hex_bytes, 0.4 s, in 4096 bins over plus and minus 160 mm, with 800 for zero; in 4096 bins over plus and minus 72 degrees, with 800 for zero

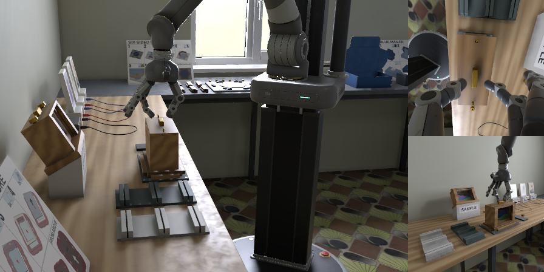R -139 398 1575, -4 100 -1, -98 -4 -20, 37, tips 0 -32 175, 30 107 170, 0 28 178, -30 109 170. Base. Camera 596, 0 29 96, 100 -2 0

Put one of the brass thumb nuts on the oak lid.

44080571680581463A9E18007F480380088C78F8008247FF8008367CF800800800
